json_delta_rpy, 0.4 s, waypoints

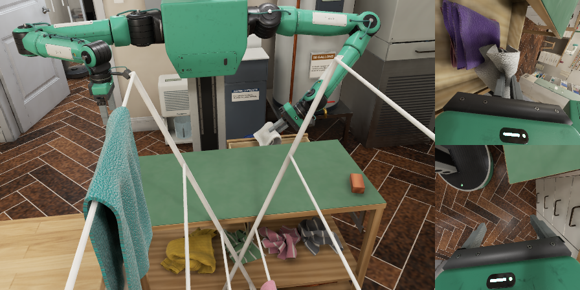R 392 -361 1008, 0 -1 -100, 100 -2 0, 100. L 282 245 821, 0 -78 -62, -1 -62 78, 12. Base. Camera 1498 -81 1531, -85 7 -53, 10 99 -4

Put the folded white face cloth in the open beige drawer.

{"right": {"position": {"x": -0.1, "y": 0.0, "z": 0.0}, "rotation": {"roll": 0.1, "pitch": 0.0, "yaw": 0.0}}, "left": {"position": {"x": 1.6, "y": 93.6, "z": -60.9}, "rotation": {"roll": 13.8, "pitch": 0.0, "yaw": 0.0}, "grip": 0.06}}
